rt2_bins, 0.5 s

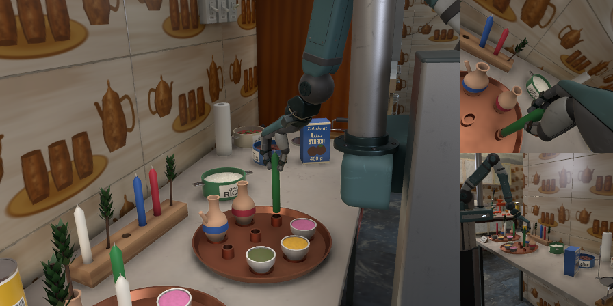R 287 388 172, 0 0 -100, 53 85 0, 11, tips 15 33 124, 24 60 125, 6 58 125. Base. Camera -639 168 529, 89 33 -32, 33 -94 -5

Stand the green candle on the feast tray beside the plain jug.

0 128 127 109 128 128 128 255 128 128 128 128 128 128 128 128 128 128 128 128
